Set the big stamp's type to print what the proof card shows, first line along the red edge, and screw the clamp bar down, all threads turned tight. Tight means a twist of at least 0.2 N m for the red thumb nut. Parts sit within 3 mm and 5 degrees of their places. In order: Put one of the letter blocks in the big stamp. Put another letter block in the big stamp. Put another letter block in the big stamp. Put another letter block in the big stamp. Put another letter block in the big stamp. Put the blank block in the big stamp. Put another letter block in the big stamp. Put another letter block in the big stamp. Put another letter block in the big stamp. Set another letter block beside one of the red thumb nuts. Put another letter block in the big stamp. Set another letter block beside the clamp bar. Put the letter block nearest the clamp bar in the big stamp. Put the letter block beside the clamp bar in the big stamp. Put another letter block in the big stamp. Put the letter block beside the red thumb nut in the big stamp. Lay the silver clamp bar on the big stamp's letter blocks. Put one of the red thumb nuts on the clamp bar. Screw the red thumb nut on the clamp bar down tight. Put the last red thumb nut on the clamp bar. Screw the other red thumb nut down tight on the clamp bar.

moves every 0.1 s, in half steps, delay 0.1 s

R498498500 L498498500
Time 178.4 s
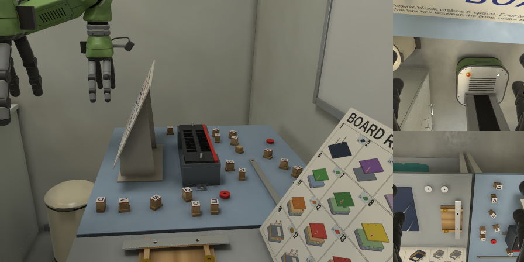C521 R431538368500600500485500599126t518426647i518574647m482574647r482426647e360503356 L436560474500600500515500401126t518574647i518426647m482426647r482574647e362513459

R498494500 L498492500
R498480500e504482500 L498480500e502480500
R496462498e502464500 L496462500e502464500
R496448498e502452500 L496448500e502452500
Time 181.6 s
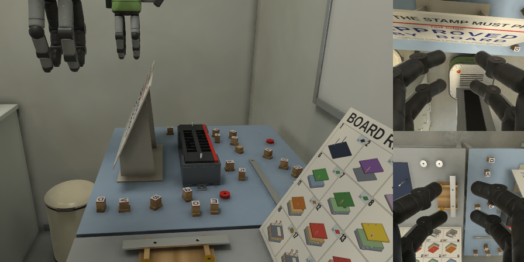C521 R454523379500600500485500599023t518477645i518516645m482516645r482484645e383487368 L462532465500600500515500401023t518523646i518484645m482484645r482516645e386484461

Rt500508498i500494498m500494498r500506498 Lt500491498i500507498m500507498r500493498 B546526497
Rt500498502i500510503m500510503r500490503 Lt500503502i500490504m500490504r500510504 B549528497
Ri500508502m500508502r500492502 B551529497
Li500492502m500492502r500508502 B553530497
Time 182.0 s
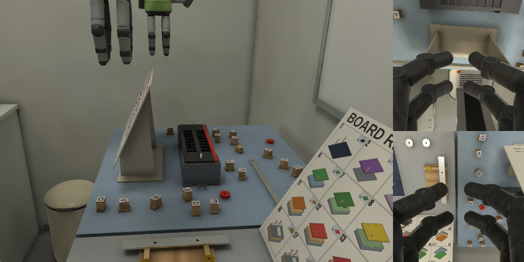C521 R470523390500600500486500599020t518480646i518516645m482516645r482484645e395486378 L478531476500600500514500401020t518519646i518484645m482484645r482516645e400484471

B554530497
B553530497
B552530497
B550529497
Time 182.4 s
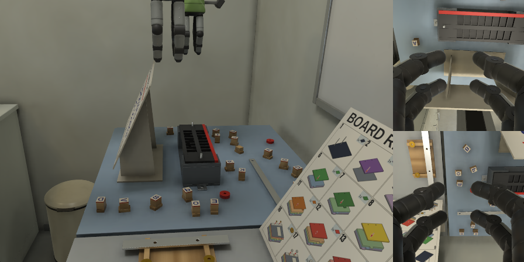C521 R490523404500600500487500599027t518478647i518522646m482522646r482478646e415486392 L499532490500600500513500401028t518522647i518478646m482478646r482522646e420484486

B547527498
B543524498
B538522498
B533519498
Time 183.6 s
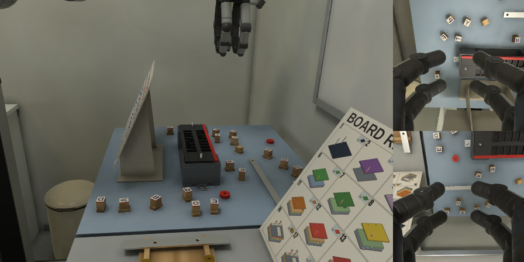C521 R518523424500600500488500599027t518478647i518522646m482522646r482478646e445486415 L528531509500600500512500401028t518522647i518478646m482478646r482522646e452484508

hold
hold
R498528502 L482520505500510498500
R494556502 L460542508500522494500
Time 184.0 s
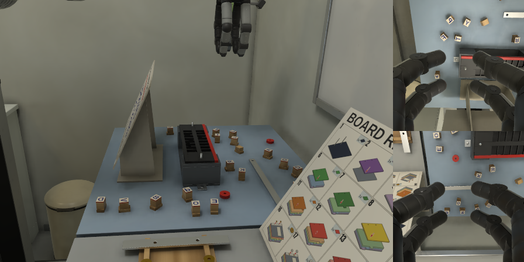C521 R519525424500600500488500599027t518478647i518522646m482522646r482478646e446488415 L528533510500600500509500400028t518522647i518478646m482478646r482522646e451486508

R490580504e492558502 L439566513500536490500e468544503
R492588504 L429578515499550488500
R492598506 L423588517497560484500
R494600506 L423592519495564484500
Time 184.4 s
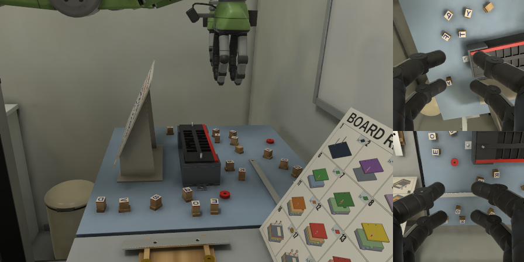C521 R517544425499600500488500599027t518478647i518522646m482522646r482478646e444501415 L514548512509600498476500403028t518522647i518478646m482478646r482522646e433501510

R496598506 L427590521493568484500
R498598504 L429590521493570486500
R498598504 L429590519491572486500
R494596504 L429588517489572487500
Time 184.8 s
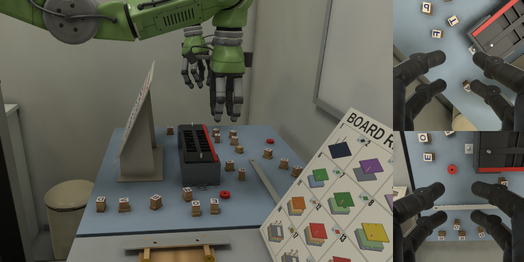C521 R517562426499600500488500599027t518478647i518522646m482522646r482478646e442509415 L502565516515598488438500422028t518522647i518478646m482478646r482522646e418512511

R490596502500492498500 L427588519486568489500
R484592497500478498500 L429588519486566491500
R473570487500446498500 L431588519486560493500
R459544476502416498500 L437588517488552495500
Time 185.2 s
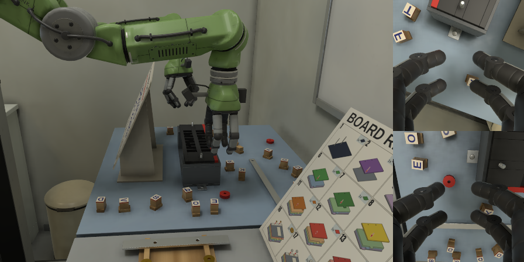C521 R514583425499600499470500595027t518478647i518522646m482522646r482478646e438518414 L486586520511594469406500465028t518522647i518478646m482478646r482522646e406522513

R451524470502400498500 L453572512492536498500
R447514468500396498500 L472554505496522498500
R449510468500396500500 L488528501498510498500
R449510468500396500500
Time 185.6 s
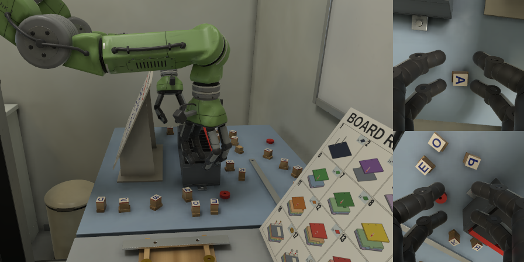C521 R504586419500600500414500551027t518478647i518522646m482522646r482478646e427520411 L479598521507593463402500483028t518522647i518478646m482478646r482522646e405525514

R451510468500396500500e454494490 Le500534500
R449512468498394500500
R449512468498394500500
R449512470500394500500
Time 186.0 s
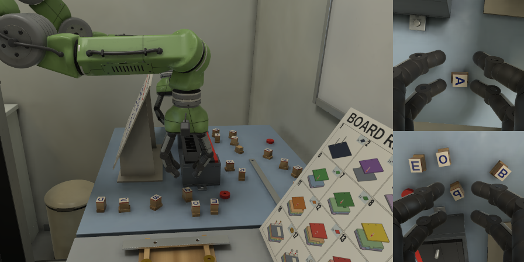C521 R494589412500600500402500478027t518478647i518522646m482522646r482478646e417520410 L479598521507593463402500483028t518522647i518478646m482478646r482522646e405525514

R449522474500396500500
R451532478500402500500
R465544484498428500500
R478544493500458500500
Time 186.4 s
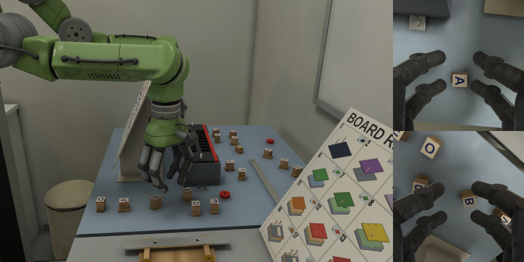C521 R485595407500600500437500423027t518478647i518522646m482522646r482478646e408520409 L479598521507593463402500483028t518522647i518478646m482478646r482522646e405525514

R490530498500482500500
R496510500500494500500
hold
R498498500
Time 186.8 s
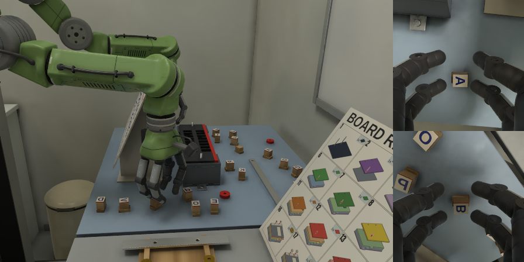C521 R484599407500600500443500418027t518478647i518522646m482522646r482478646e408521409 L479598521507593463402500483028t518522647i518478646m482478646r482522646e405525514

hold
hold
R498498498 L496498500
hold
Le498532500
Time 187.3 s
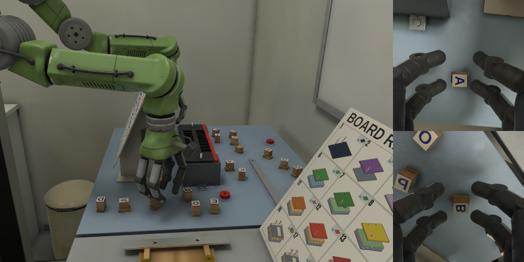C521 R483599407500600500443500418027t518478647i518522646m482522646r482478646e408521409 L479598521507593463402500483028t518522647i518478646m482478646r482522646e405525514

hold
hold
L498512496500500502500
L498524494
L498526496
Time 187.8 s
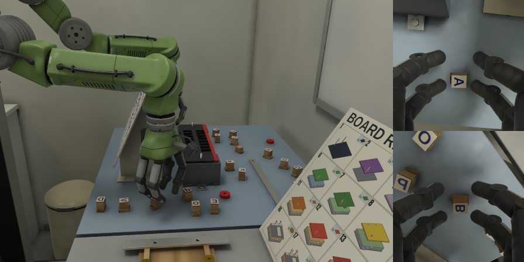C521 R483599407500600500443500418027t518478647i518522646m482522646r482478646e408521409 L479600521506593463402499483028t518522647i518478646m482478646r482522646e406525514

L498520498
hold
L496502500
hold
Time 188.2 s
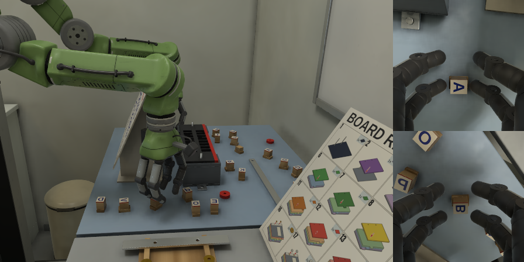C521 R484599407500600500443500418027t518478647i518522646m482522646r482478646e408521409 L479603521506593463402499483028t518522647i518478646m482478646r482522646e406526514

hold
Lt500497500i500502500m500502500r500498500
Lt500495500i500505500m500505500r500495500
Lt500495500
Lt500496500i500504500m500504500r500496500
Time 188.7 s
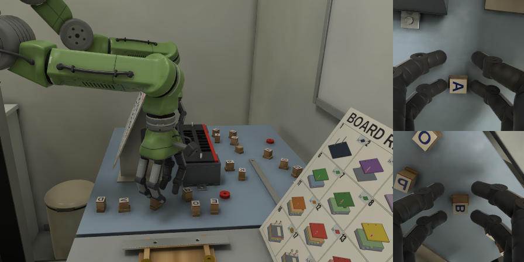C521 R483599407500600500443500418027t518478647i518522646m482522646r482478646e408521409 L479603521506593463402499483023t518520647i518480646m482480646r482520646e406526514

Lt500494498i500508497m500508497r500492497
Lt500489495i500516493m500517493r500483493
L498496500500502500500t500487494i500518492m500520491r500480491
L500474502500514500500t500493497i500510496m500516493r500483493
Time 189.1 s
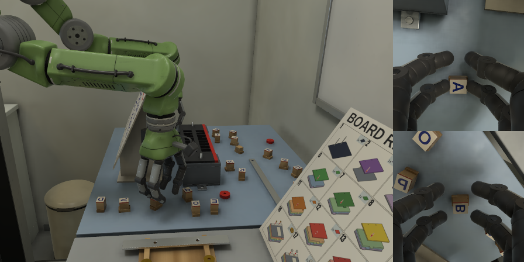C521 R483599407500600500443500418027t518478647i518522646m482522646r482478646e408521409 L478603521506593463402499483000t518509643i518493642m482485646r482516646e406526514

L502452506500532500500t500508504i500489505m500500501r500500501
L509442526500560502500
L514444541500586504500m500500501r500500501
L525450519502600504500
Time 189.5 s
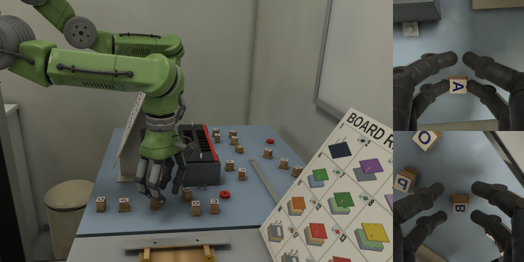C521 R483599407500600500443500418027t518478647i518522646m482522646r482478646e408521409 L479594524494593463401499513012t518514646i518487646m482483647r482517647e416521518

L531460481502606504500m500502500r500498500
L528468451502608504500
L523472437504608504500r500497500
R496498498 L517478433504606502500
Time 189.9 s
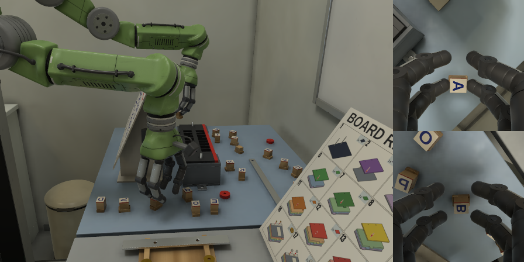C521 R484599407500600500443500418027t518478647i518522646m482522646r482478646e408521409 L484586520469593479437496578015t518515647i518484646m482483647r482517647e431515515

L515480433504606500500m500503499r500497499
Re502498500 L513480433504606500500e515510445
L513480435504606500500
L513482435504606500500m500504499r500497499
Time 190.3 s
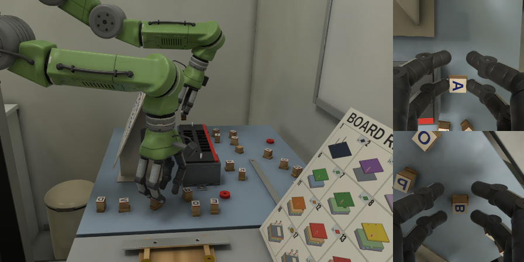C521 R483599407500600500443500418027t518478647i518522646m482522646r482478646e408521409 L488582507464593510510493599015t518515647i518484646m482483647r482516647e433517503

L513482433502606498500
L511482430502604498500r500497498
L511482428502604498500r500496498
L511482426502598498500
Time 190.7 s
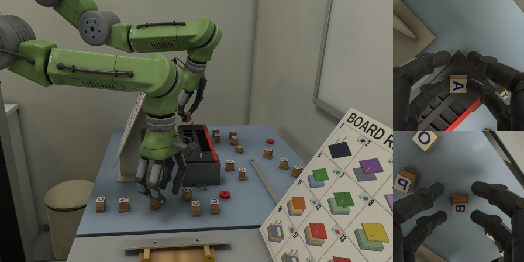C521 R483599407500600500443500418027t518478647i518522646m482522646r482478646e408521409 L491579493482592534575490565015t518515647i518484646m482483647r482516647e428521494

L511486428500588496500
L508502448500564498500m500505498
L505518472500540498500
L502516490
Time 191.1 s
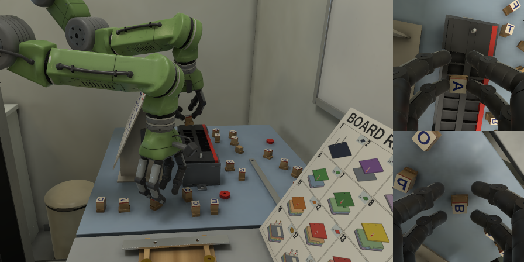C521 R483599407500600500443500418027t518478647i518522646m482522646r482478646e408521409 L494578481504592539598489515015t518515647i518484646m482484647r482516647e422525491

hold
Lr500495499
L498500502500500500500
hold
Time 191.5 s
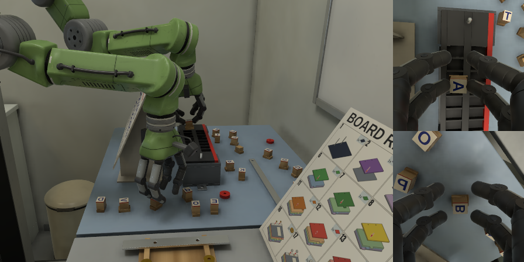C521 R483599407500600500443500418027t518478647i518522646m482522646r482478646e408521409 L495579480507592538599488511015t518515647i518484646m482484647r482517647e422525491

Lm500505498
R498502500 L498500500
R496514500 L496512502498502500500r500494498
R496524500500498500500 L496524502
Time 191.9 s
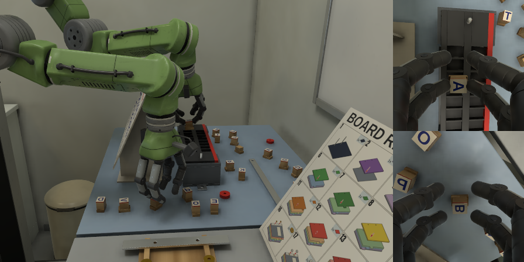C521 R483600407500600500443500418027t518478647i518522646m482522646r482478646e408521409 L495580480507592539599488511015t518515647i518484646m482484647r482517647e422525491

R496526500 L496526502
R498518500 L498518500498500500500
R496510500 L498510500r500494498
L498504502
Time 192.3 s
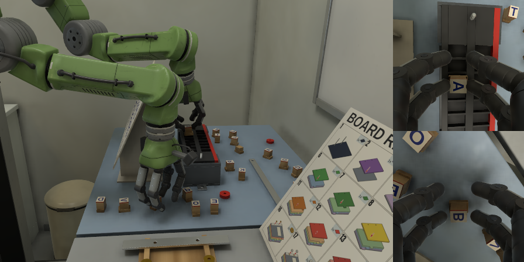C521 R483605407500600500444500417027t518478647i518522646m482522646r482478646e408522409 L495585480506592538599489510015t518515647i518484646m482484647r482516647e421526491

L496502502
R498498502 L494502500500500500500r500493498
L498506500500500506500m500506498
L502508502500500510500
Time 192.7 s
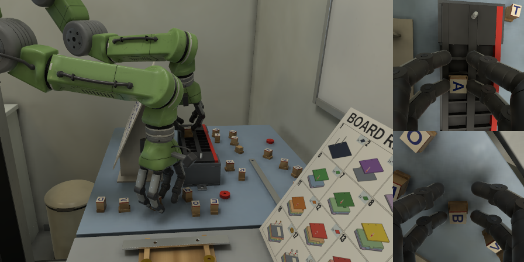C521 R483605407500600500444500417027t518478647i518522646m482522646r482478646e408522409 L494585480506593537599489510015t518515647i518484646m482484647r482516647e421526491

L502508502500500508500
hold
Lm500506499
Lr500493497
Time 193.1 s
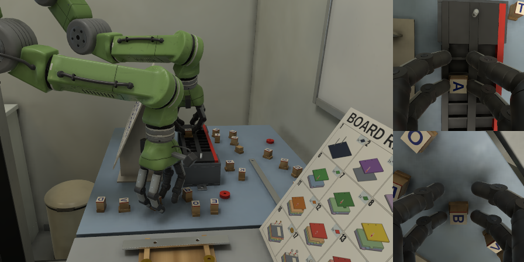C521 R483605407500600500444500417027t518478647i518522646m482522646r482478646e408522409 L495587480502593537599494510015t518515647i518484646m482484646r482516647e424525490

hold
hold
Lr500493498
R498500502
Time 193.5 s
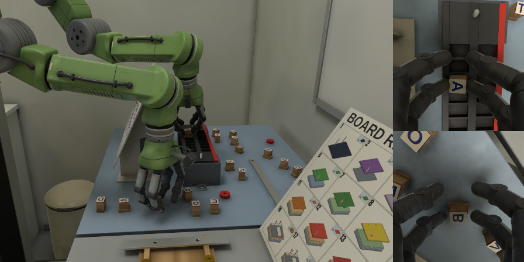C521 R483605407500600500444500417027t518478647i518522646m482522646r482478646e408522409 L495587480502593537599494510015t518515647i518484646m482483647r482516646e424525490

Lm500507497
R498498502
hold
hold
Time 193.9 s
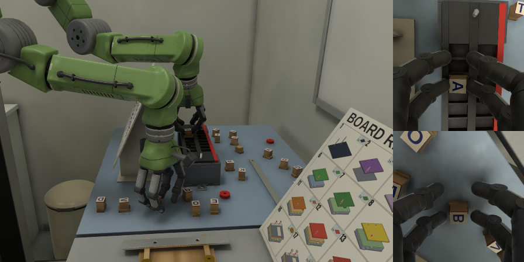C521 R483605407500600500444500417027t518478647i518522646m482522646r482478646e408522409 L495587480502593537599494510015t518515647i518484646m482484647r482516647e424525490

Rt500505500i500495500m500495500r500505500 Lt500506500i500494500m500501498r500499498
Lm500499498r500501498
Rt500505500 Lt500505500m500498498r500502498
Rt500503499i500496499m500496499r500504499 Lm500498499r500502499
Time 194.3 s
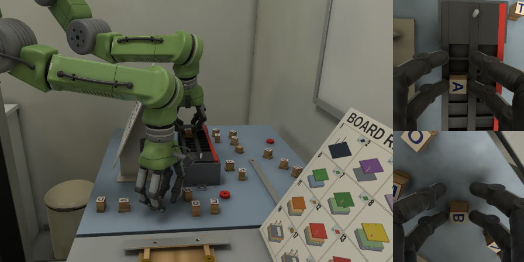C521 R483605407500600500444500417021t518482647i518519646m482519646r482481646e408522409 L495587480502593537599494510023t518520647i518480646m482483646r482517646e424525490

Rt500508497i500488496m500488496r500512496 Lm500497500r500503500
Rt500512495i500482492m500481492r500519492 Lm500497502r500504502
Rt500509496i500486494m500483493r500517493 Lm500497502
Rt500494503i500509504m500500501r500500501
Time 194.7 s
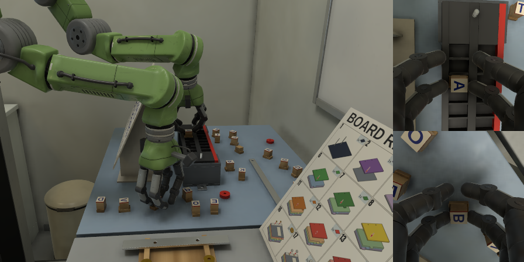C521 R483605407500600500444500417000t518492643i518505642m482515646r482485646e408522409 L495587480502593537599494510027t518522647i518478646m482479646r482521646e424525490

R500482502i500511505 L498492502
R500452504500504500500 L498482502
R509428514500518500500 L500468510498494500500
R527424529500538500500t500499500 L505454524494484500500
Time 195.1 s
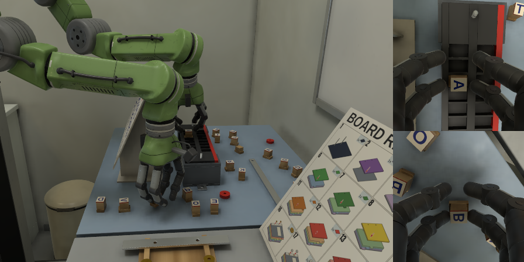C521 R483598407500600500442500419013t518485647i518515646m482517647r482483647e407520409 L495584480502593537599494511027t518522647i518478646m482478647r482522647e424524491

R544430546500560500500m500498499r500502499 L516454551488462499500
R555442557500576500500 L526472583480434497500
R557454567500580500500m500497499r500503499 L531492604474414493500
R555460575500576500500 L531500610472404489500
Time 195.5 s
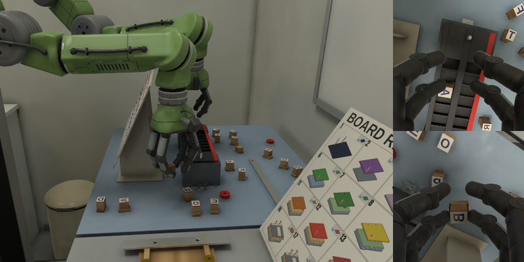C521 R493585417501600500412501452015t518485646i518515646m482517647r482483647e417518411 L498577492493596526590495544027t518522647i518478646m482478647r482522647e430521498

R538466584500560498500 L529500605475404483500
R516474595502538494500m500497499r500503499 L525500603481408479500
R495482602502518492500 L520500593487424479500
R487486604502506492500m500496499r500504499 L515500575491444484500
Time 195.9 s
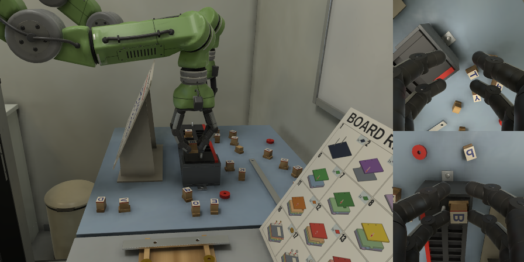C521 R500580432502600499401502486015t518485646i518515646m482517647r482483647e423518414 L505578511493600505548498588027t518522647i518478646m482478647r482522647e431520507

R485490601502500492500 L510500548496468490500
R487492602502500490500 L505500522500486496500
R490502586502500492500r500504499 L502500504
R491520556m500496499
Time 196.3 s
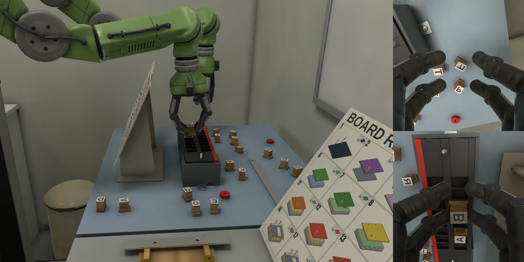C521 R498577457509600500401509489015t518485646i518515646m482516647r482483647e424519421 L507578522500600500521500598027t518522647i518478646m482478647r482522647e431520512

R495526528504498498500
Rr500505499
R496502500502500498500m500495499
hold
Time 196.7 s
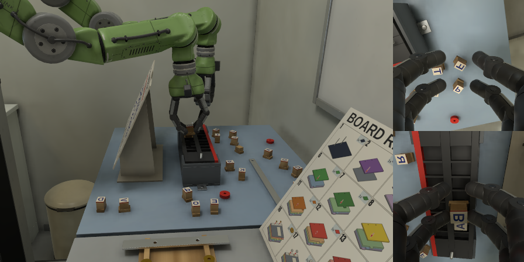C521 R497581462510599501401510488015t518485646i518515646m482517647r482484647e424520422 L508578522500600500522500598027t518522647i518478646m482478647r482522647e431520512

hold
Rm500495498r500505498
R500506498
R502518496
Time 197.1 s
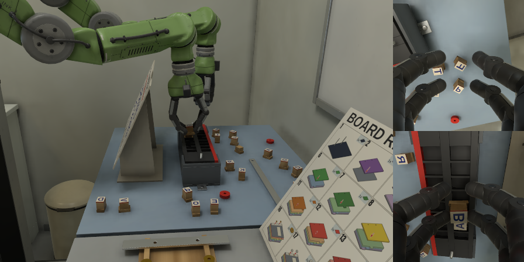C521 R497581462511599501401511488015t518485646i518515646m482516647r482484647e424520422 L508578522500600500522500598027t518522647i518478646m482478647r482522647e431520512

R500526496498500502500
R498524498m500494498r500505498
R498514500
R498510498
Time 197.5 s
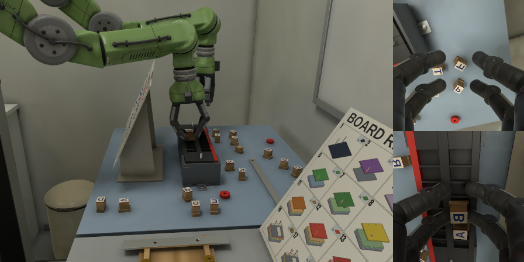C521 R497586462510600500401510488015t518485646i518515646m482516647r482484647e424521423 L508578522500600500522500598027t518522647i518478646m482478647r482522647e431520512

R498504498
R494502498r500506498
R494502500500500502500
R500506500500500508500
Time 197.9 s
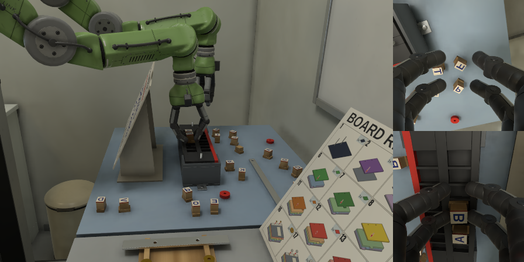C521 R497587462510600500401510488015t518485646i518515646m482516647r482484647e424521423 L508578522500600500522500598027t518522647i518478646m482478647r482522647e431520512

R504508500500500510500
Rm500494497
Rm500493497
hold
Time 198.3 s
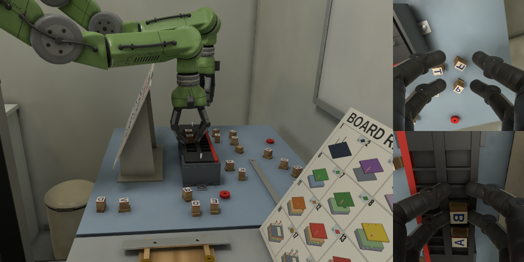C521 R497589462505600500401505488015t518485646i518515646m482516646r482484647e427520424 L508579522500600500522500598027t518522647i518478646m482478647r482522647e431520512

hold
hold
hold
R498498498m500493498
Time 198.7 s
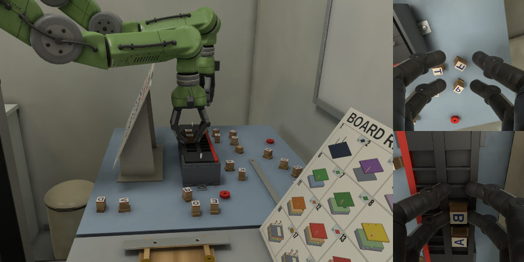C521 R497589462505600500401505488015t518485646i518515646m482516646r482484647e427520424 L507578522500600500522500598027t518522647i518478646m482478647r482522647e431520512

Rr500507497
hold
R498500498
Rm500493498r500507498
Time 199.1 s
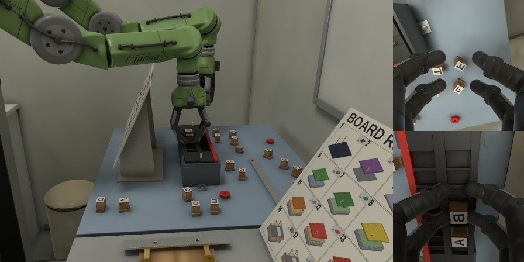C521 R497589462505600500401505488015t518485646i518515646m482516646r482484646e427520424 L508578522500600500522500598027t518522647i518478646m482478647r482522647e431520512

hold
hold
Rt500494500i500506500m500499498r500500498
Ri500507500m500501499r500499498
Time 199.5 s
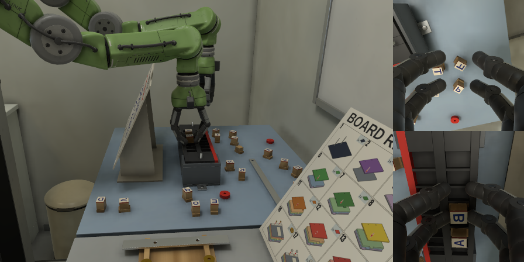C521 R497589462505600500401505488017t518483646i518517646m482516646r482484646e427520424 L508578522500600500522500598027t518522647i518478646m482478647r482522647e431520512

Rt500495500m500502499r500498499
Rm500502500r500498500
Ri500501500m500503500r500497501
Rm500504501r500497501
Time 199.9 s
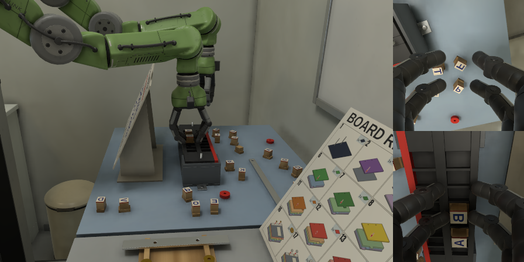C521 R497589462505600500401505488028t518478646i518522646m482519646r482481645e427520424 L508578522500600500522500598027t518522647i518478646m482478647r482522647e431520512

R498492498r500497501 L499498482500498500500
R498482498 L498500452500496500500
R500466490 L497502424500492500500
R505450474 L498502404500490500500
